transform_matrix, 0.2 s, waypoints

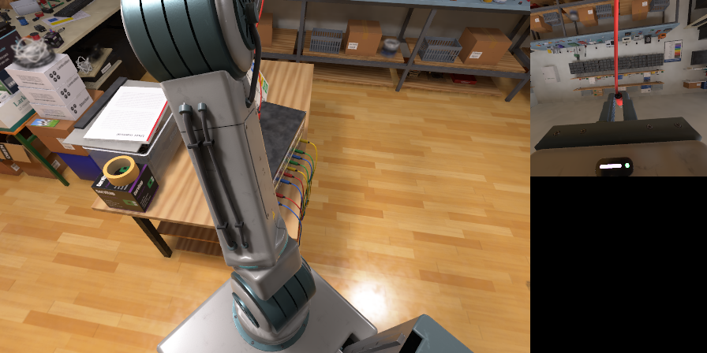R 557 -485 1496, 56 -82 -13, 83 56 1, 13. Base. Head -44 52. Camera -22 97 1614, 44 -43 -79, -70 -72 0
matrix: -0.062 0.829 0.556 0.557 0.111 0.559 -0.822 -0.485 -0.992 0.011 -0.127 1.496; gripper: 0.013
base: 0.000 0.000 0.000
head: -0.771 0.905

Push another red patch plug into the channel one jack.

matrix: -0.056 0.811 0.582 0.538 0.095 0.585 -0.805 -0.514 -0.994 0.010 -0.110 1.497; gripper: 0.000
